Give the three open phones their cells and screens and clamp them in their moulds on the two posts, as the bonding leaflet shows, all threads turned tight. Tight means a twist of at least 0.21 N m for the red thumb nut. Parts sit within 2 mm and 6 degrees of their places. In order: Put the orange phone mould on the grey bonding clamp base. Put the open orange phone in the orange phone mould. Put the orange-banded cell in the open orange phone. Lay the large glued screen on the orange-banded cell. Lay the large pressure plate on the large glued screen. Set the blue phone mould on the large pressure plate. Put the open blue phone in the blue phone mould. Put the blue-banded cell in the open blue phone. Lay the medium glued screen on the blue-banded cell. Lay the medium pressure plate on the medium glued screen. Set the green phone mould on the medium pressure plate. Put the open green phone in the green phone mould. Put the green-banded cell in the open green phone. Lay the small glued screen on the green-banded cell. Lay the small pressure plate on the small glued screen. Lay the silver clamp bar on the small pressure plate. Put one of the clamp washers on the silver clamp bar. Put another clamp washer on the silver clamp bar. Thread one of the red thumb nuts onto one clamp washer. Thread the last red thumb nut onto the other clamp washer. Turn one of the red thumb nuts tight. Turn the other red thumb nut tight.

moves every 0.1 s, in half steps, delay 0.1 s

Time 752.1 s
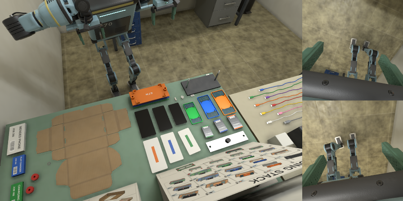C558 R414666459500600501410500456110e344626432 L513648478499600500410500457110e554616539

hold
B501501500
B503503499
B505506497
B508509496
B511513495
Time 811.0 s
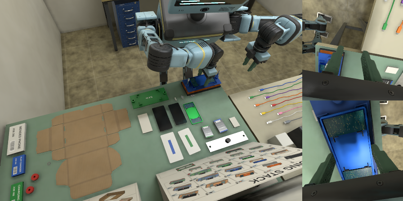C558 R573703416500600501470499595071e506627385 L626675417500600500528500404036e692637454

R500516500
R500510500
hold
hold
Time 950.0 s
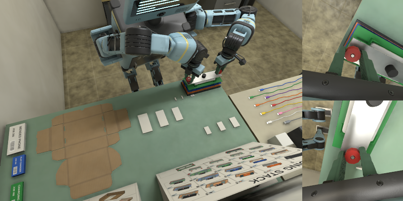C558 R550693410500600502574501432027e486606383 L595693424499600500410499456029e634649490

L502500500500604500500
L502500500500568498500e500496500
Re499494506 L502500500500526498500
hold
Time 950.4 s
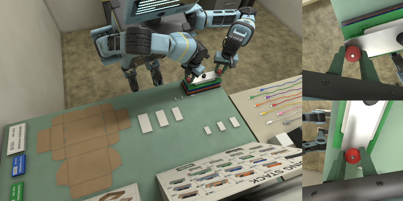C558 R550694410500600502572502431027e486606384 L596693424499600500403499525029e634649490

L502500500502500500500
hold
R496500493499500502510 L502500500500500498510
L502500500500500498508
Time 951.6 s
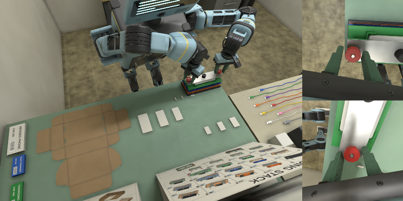C558 R550694409499600501572502430037e486605384 L596693424499600500402499478037e634649490

R500500502500414500500e496544458 L500500500500390500500
R500502502502390500500 L500502500500392500500
R500500498502384500500 L500500500500392500500e500494500
R500500500500382500500 L500498500500390500500
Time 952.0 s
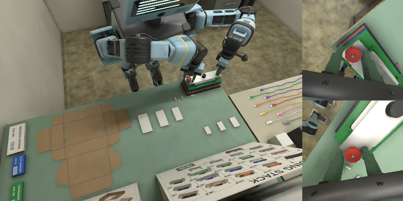C558 R550694409499600501597502477037e485612378 L596693424500600500450500413037e634649490

R500500502500384500500 L500500500500392500500
R500502502502384500500 L500502500500392500500
R502500500502384500500 L500500500500392500500e500494500
R500500500500382500500 L500500500500390500500
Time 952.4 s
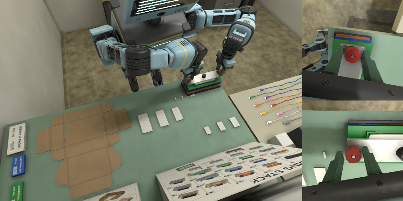C558 R550694409499600501579500561037e485620372 L596693424499600500530500405037e634648490

R500500500500382500500 L500500500500390498500
R500502500500384502500e500522492 L500500500500392500500e500494500
R500500500500384500500 L500500500500392500500
R500498502500382500500 L500498500500392500500
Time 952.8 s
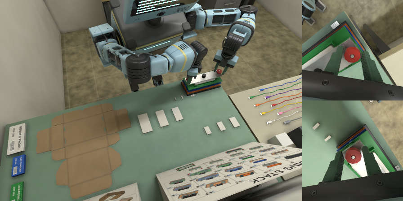C558 R550694409499600501502499600037e486626369 L596693424499600500591501458037e634647490

R500498502502382500500 L500498500500390498500
R500502500502384501500 L500500500500390498500e499492502
R500502500500384502500 L500500500500392500500
R500500500500386500500e501512498 L500500500500396500500
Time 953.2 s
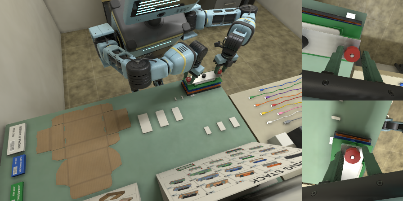C558 R550694409499600501424498565037e486632367 L596693424500600500592500538037e634646490

R500500500502390500500 L500502500500398500500
R500498500502390500500 L500500500500398500500
R500500500500388500500e501514498 L500500500500394500500e500496502
R500502500500384500500 L500500500500392498500
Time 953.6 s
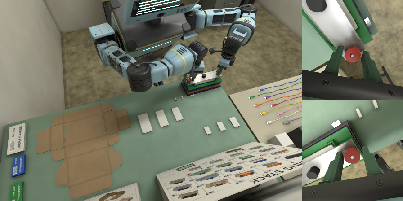C558 R550693409499600501401499485037e486636367 L596693424499600500538500592037e634647490

R500500502502382500500 L500500500500392498500
R500500500502384501500 L500500500500404500500
R500500500500384500500 L500500500500424500500e499490502
R500500500500396500500 L500500500500452500500
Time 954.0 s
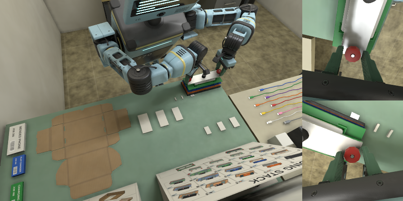C558 R550694409499600501448501414037e487640366 L596693424500600500462500592037e634646490

R500500500500418500486 L500500500500480500487
R500500500500448500500 L500500500
hold
R500500500500496500500
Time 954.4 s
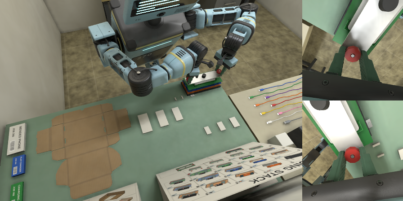C558 R550694409499600501508501400027e487642366 L596693424500600500442500582028e634645490

hold
R500500500500530500495e498488500 L500500498500502500494
R500500500500578500500
R500500500498606500500
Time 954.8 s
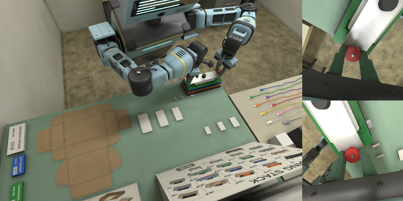C558 R550694409499600501501501400027e487641366 L596693424500600500443500582028e634645490

R500500500498614500500
R500500498498614500500 L500500500500530500500
R500500498498614500500e497478503 L500500500500576500500
R500500498498614500500 L500500500500606502500
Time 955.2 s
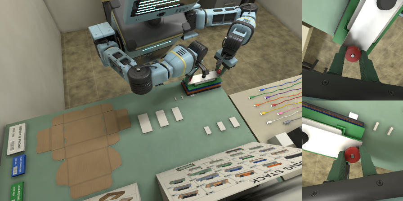C558 R550694409499600501427500432027e487639366 L596693424500600500451500587028e634645490

R500500498498614500500 L500500500500614502500
R499500496498616500500 L500500500500614500500
R499500496498616500500e497474507 L500500500500614500500e502498500
R497502497498614500500 L500500500500614500500
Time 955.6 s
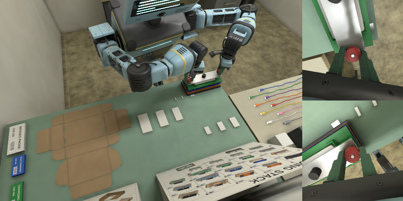C558 R550694409499600502401499512027e486635367 L596693424499600500531500595028e634647490

R497502497498614500500 L500500500500614500500
R497502497499614502500 L500500500500614500500
R497502497499616502500e498470511 L500500502500616500500e500500502
R497502497499614502500 L500500502500614500500
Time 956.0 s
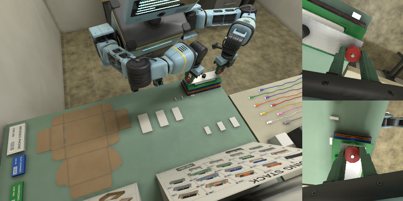C558 R550694409499600502445498583027e486630368 L596693424499600500592501538028e634647490

R497502497499614502500 L500500502500614500500
R497502497497614503500 L500500500502614500500
R495502497497616503500e500466516 L502500500502614500500e500498500
R497502497498616500500 L502500500500616500500
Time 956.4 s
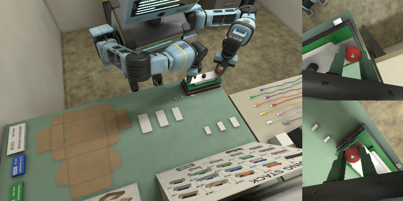C558 R550694409499600502528499596027e486624371 L596693424500600500589500454027e634648490

R497502497498614500500 L502500500500614500500
R497502497499614502500e501466522 L502500500500614500500
R497502497499614502500 L502500500500614500500
R497502497499616502500 L502500500500616500500e500498500
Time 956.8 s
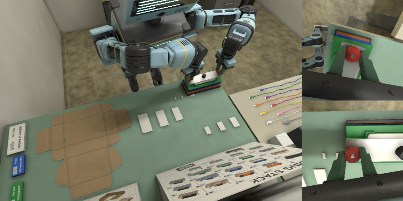C558 R550694409500600502591500541027e485616374 L595693424500600500523500403027e634648490

R497502497497616503500 L502500500500616500500
R497502497497610503500 L502500500500614500500
R497502497498606500500 L502500500500614500500
R497502497498578500500 L502500500500614500500e500500500
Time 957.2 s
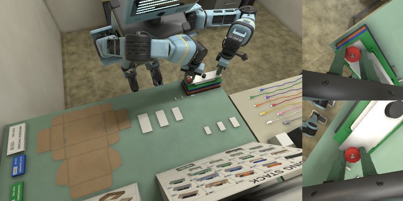C558 R550694409499600502590501457027e486609380 L595693424500600500440500420027e634649490

R499502496498534500500 L502500500500614500500
R499502496499508502500 L502500500500612500500
L502500500502606500500
L502500500502576500500e502496500
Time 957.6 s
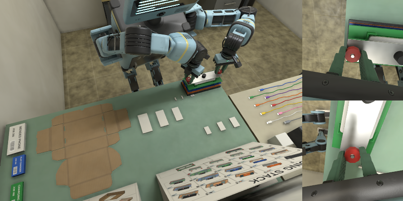C558 R550694409499600502570502429027e486606383 L596693424499600500400499493027e634649490

Re499496504 L502500500500534500500
L502500500500508500500
hold
R499502496498498500510 L502500500500500500510
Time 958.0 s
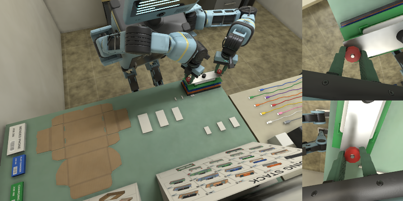C558 R550694409499600501570502428027e486605384 L596694424499600500404499528027e634649490

hold
L500500500
hold
L498500500500498500500
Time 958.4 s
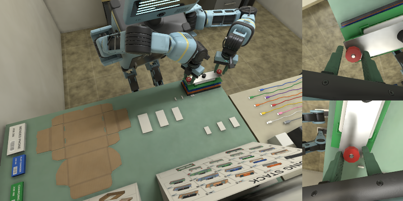C558 R550694409499600501570501429037e486605384 L596694424499600500404499528037e634649490

L500500500500470500500
L500500500500426500500
L500500500500400500500
L500500500500394500500
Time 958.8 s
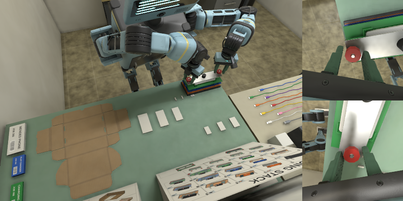C558 R550694409499600501570501429037e486605384 L596693424499600500400499502037e634649490

R500500500502472500500 L500500500500392500500e500494498
R500500500502428500500 L500500500500390500500
R498500500502400500500e497550453 L500500500500390500500
R500500500500392500500 L500500500500392500500
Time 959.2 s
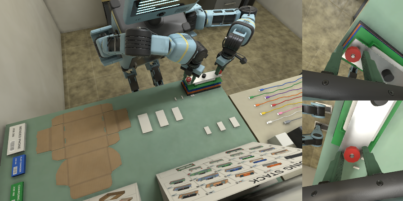C558 R550694409499600501586502449037e486607382 L596693424500600500431500428037e634648490

R502500500500392500500 L500500498500392500500
R500500502500392500500 L500500500500392500500e500494500
R500500502500390500500 L500500500500390500500
R500500500502390500500 L500500500500390500500
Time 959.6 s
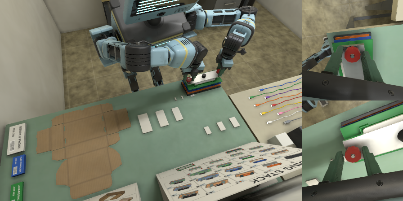C558 R550694409499600501596501529037e486617374 L596693424499600500506500400037e634648490

R500502500502392501500 L500502500500392500500
R500500500500392500500e500518492 L500500500500392500500e500494502
R500500502500392500500e502530489 L500500500500392498500
R500498502500392500500 L500498500500392498500
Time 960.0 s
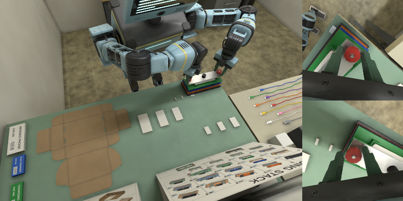C558 R550694409499600501544499590037e486623371 L596694424499600500577501437037e634648490

R500500500502390500500 L500500500500390500500e499498502
R500500500502390500500 L500500500500390500500
R500502500500392500500 L500500500500390500500
R500500500500392500500e501516496 L500500500500392500500e500494502
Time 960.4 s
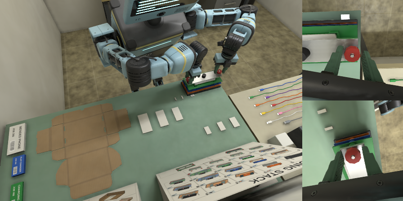C558 R550694409499600501463498593037e486630368 L596693424499600500599501514037e634647490

R500500500500390500500 L500500500500392500500
R500500500500390500500 L500500500500390498500
R500500500500390502500 L500500500500390498500
R500500500500392502500 L500500500500392500500e499494502
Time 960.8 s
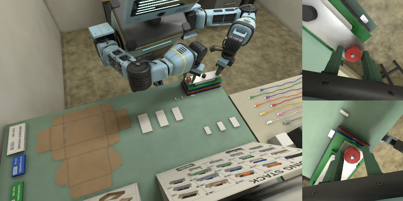C558 R550694409499600501407499536037e486634367 L596693424500600500556500583037e634647490

R500500502502392500500 L500500500500392500500
R500500500502390500500 L500500500500390500500
R500500500500392500500e502502501 L500500500500404500500
R500500500500392500500 L500500500500424500500
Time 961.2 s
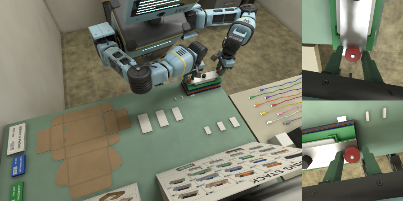C558 R550694409499600501411500455037e487639366 L596693424499600500478500597037e634646490

R500500500500390500500 L500500500500452500500
R500500500502390500500
R500500500500404502500 L500500500500496500500
R500500500500424500486 L500500500500500500486
